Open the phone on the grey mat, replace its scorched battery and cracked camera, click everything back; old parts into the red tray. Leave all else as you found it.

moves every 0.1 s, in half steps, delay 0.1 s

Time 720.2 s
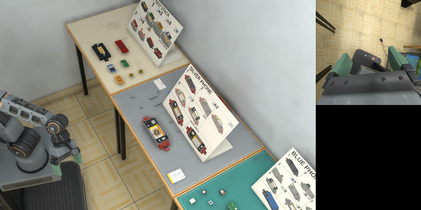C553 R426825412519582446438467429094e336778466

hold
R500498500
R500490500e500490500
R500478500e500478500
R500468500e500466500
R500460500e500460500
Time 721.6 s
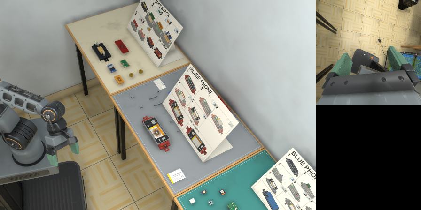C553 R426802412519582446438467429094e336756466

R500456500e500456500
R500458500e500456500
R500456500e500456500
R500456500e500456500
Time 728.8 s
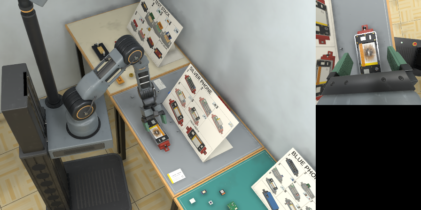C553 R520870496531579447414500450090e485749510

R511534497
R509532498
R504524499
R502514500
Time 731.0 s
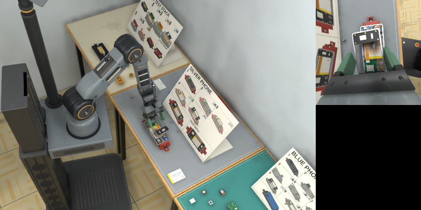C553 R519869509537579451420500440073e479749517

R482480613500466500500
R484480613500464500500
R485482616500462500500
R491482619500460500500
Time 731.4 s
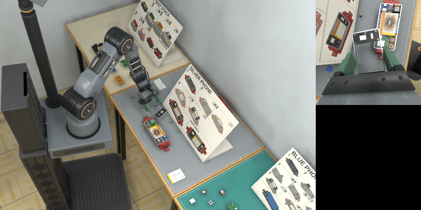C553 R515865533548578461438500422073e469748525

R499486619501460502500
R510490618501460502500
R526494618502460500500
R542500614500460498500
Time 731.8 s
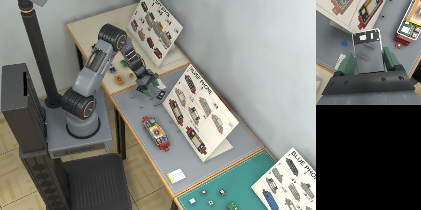C553 R516862558557579476462499407073e464752531

R561508602502462500500
R577514589502462500500
R589518580502462500500
R595522571502464499500
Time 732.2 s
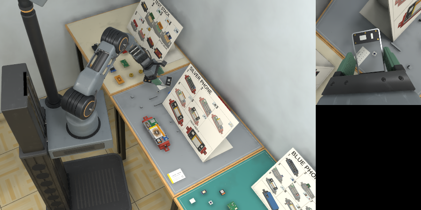C553 R529864579561579492489499401073e470762534

R603524559502466499500
R606528545502468499500
R607534533502472500500
R601542525500476500500
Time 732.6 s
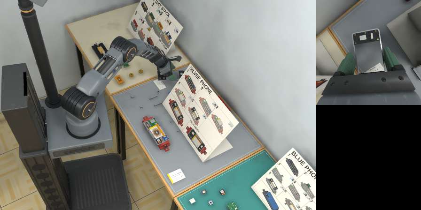C553 R549869590561579507513499401073e480779534

R574556517500480498500
R544568507502484499500
R520558501502490499500
R509540498
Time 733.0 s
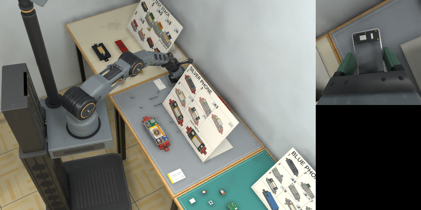C553 R562881594559579515526499403073e484798532

R502522499
R500512498
hold
hold
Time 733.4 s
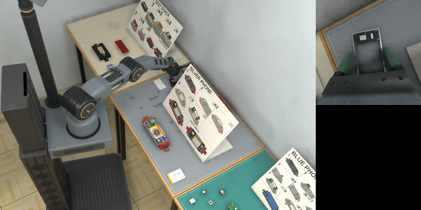C553 R562884594560579516527499404073e484801532

R500500500500500500500
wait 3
R500500500500500500510
R500500500500500500508
hold
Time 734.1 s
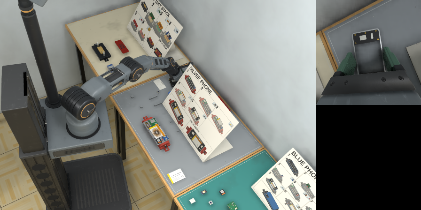C553 R562884594560579516527499404073e484801532

hold
hold
R502488499
R501474496500502500496
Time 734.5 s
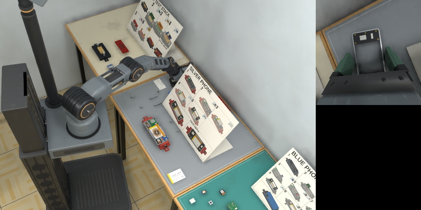C553 R562884594560579516527499404081e484800532

R486462490500506500500
R463456484500512502491
R438450476501520502500
R420448465501528502488
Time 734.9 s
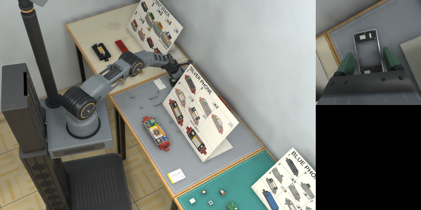C553 R558876592560579513521500402068e482784533

R413450451501534504500
R417458438499538504486
R429470422499542504500
R441480413499542504487
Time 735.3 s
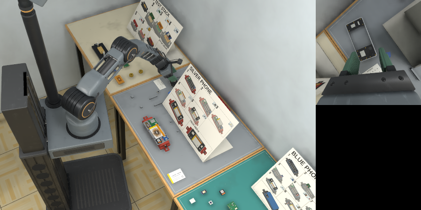C553 R541867581560580499497501400045e474765533

R456490406499542504500
R465498402501542504488
R471504402501542504500
R475506403499540504493
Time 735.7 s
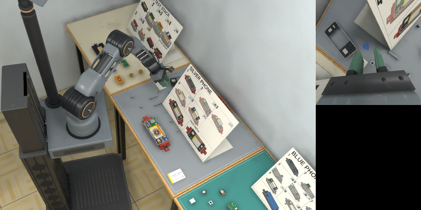C553 R532865562555582484469502405024e473756528

R479508404499540504500
R481508402499540504500
R482510401501540504500
R482512399501542502500
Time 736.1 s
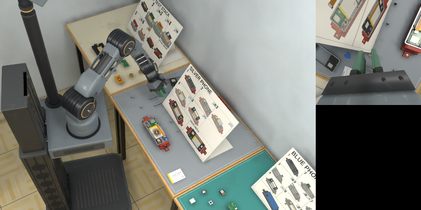C553 R528866543547583469443501418019e476752523

R483514395501540502500
R482512392499540504500
R482516392499536504500
R482520399500532502500
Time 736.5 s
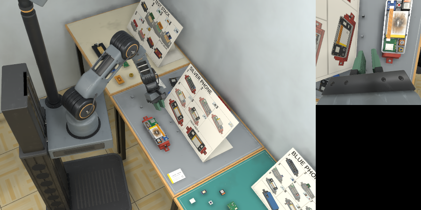C553 R524869521534584459422501437019e481750516

R487524420500524502500
R492524451500514502500
R496516476500506502500
R498506491500502500500
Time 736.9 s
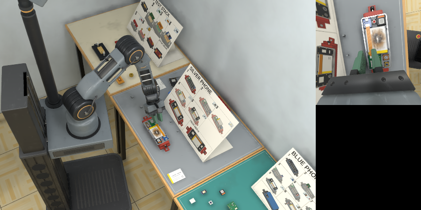C553 R522874506527585454414499449019e485752512

hold
hold
R500508502
R500514502
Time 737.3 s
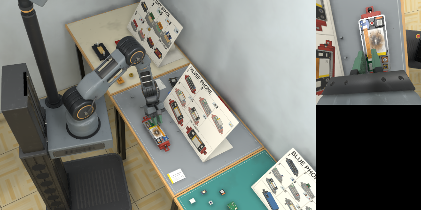C553 R521874506527585454414500449019e485752512

R500518500
R500516500
R500510500
hold
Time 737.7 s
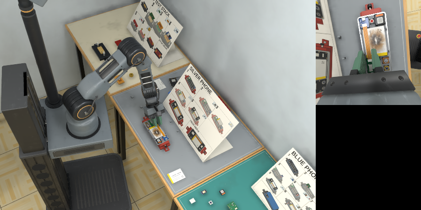C553 R521878506527585454414500449019e487755513

R500502500
R498502500500500500482
hold
hold
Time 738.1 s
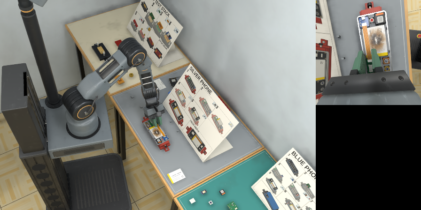C553 R521878506527585454414500449019e487755513

R500500500
hold
hold
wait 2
R502492500
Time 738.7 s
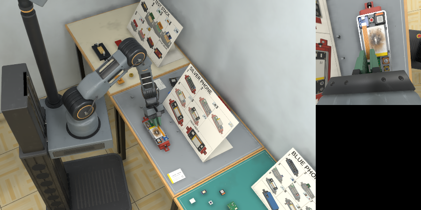C553 R521878506527585454414500449011e487755513

R500482498
R496474493500498500500
R492476482500496500500
R482486456500492500500
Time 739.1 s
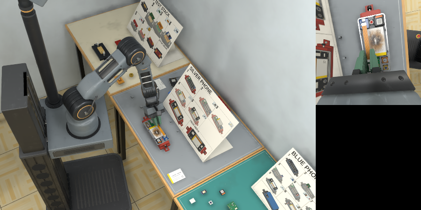C553 R521875505527585455414500448011e485751511

R473496435500486500500
R467504426500482500500
R469508428500480500500
R468514430500480500500
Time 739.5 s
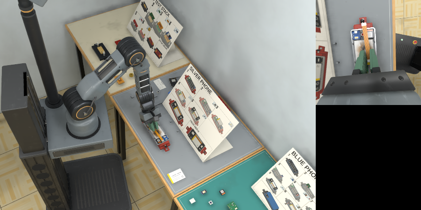C553 R515874492532585458420500440011e487748504

R471518435500482500500
R479532453500484500500
R485546469500488500500
R493544486498492500500
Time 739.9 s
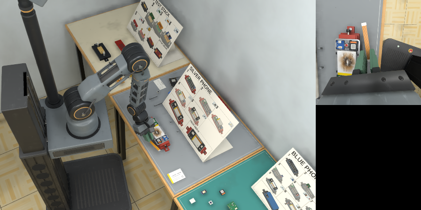C553 R510879480537585462428500430011e494753499

R499534496
R500518500
R500510500
hold
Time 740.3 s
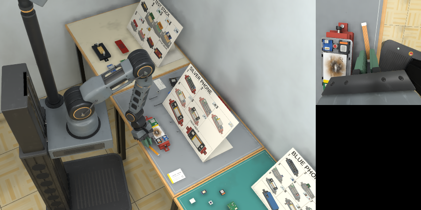C553 R510886479538585462430500429011e497759500

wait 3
R500502500
hold
R500504500
hold
hold
R500502500
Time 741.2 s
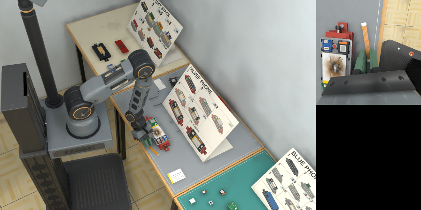C553 R510886479538585462430500429011e497759500

R500500500500500502510
R500500500500500502506
hold
hold
hold
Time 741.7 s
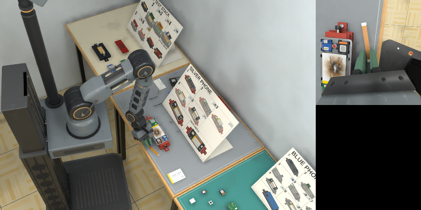C553 R510886479537585462430499429016e497759500

hold
R500498500
R500484500
R502470500500502500515
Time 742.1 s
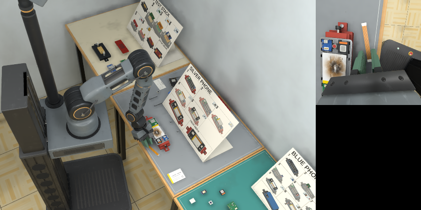C553 R510885479537585462430499429017e496757500

R507456506500506498500
R511450513499512498538
R524458527497518497500
R536472538497520497536
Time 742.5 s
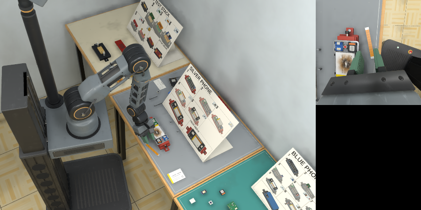C553 R512875482535584459424500435037e490749500

R544484546497522497500
R542492548496522499500
R535504542498518500500
R527516532498514500500
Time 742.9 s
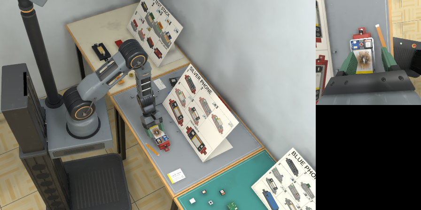C553 R521874491530583452416499446064e488750505

R516524517500508498500
R505526505
R500518500500500500500
hold
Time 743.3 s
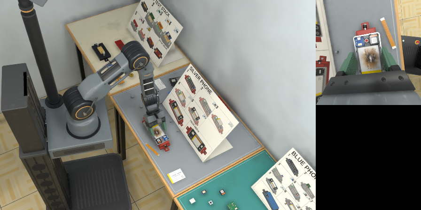C553 R523878493528582451414500450064e490755508

R500502500
hold
R500500500500500500479
R500500500
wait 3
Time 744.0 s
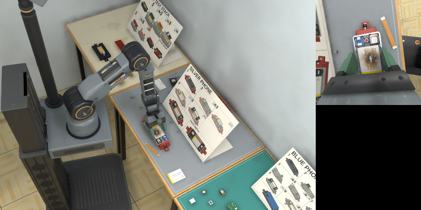C553 R523878493528582451414500450064e490755508

hold
hold
hold
hold
hold
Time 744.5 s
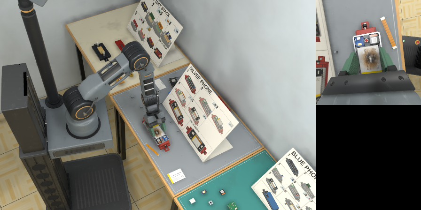C553 R523878493528582451414500450055e490755508

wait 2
R500486500
R500470500
R500450500
R500432500
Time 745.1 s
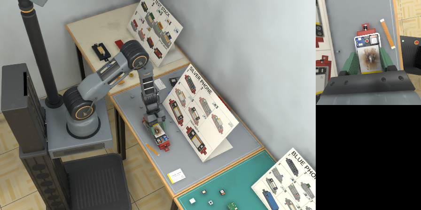C553 R523873493528582451414500449055e488750506

R497416503
R494404509
R487402519
R480402530
